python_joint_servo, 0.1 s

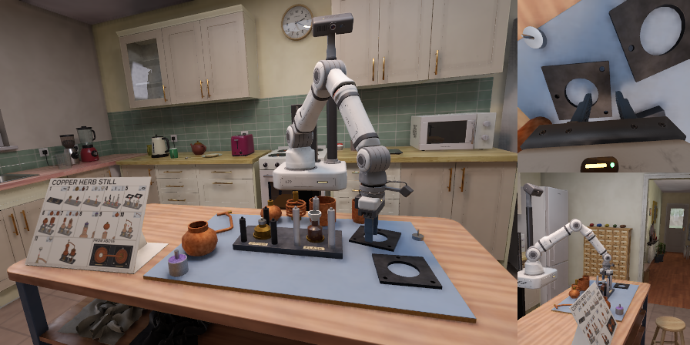R joints -28 50 91 0 39 138, 580 280 46, 0 0 -100, 94 -33 0, 44. Torso joints 583. Base. Camera 1360 196 402, -93 -30 -20, -29 95 -7
arm.servo_j([-0.494, 0.868, 1.594, 0.000, 0.685, 2.403])
arm.gripper.move(0.044)
torso.move(0.583)
base.move(0.000, 0.000, 0.000)

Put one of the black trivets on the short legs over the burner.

arm.servo_j([-0.492, 0.883, 1.588, 0.001, 0.676, 2.401])
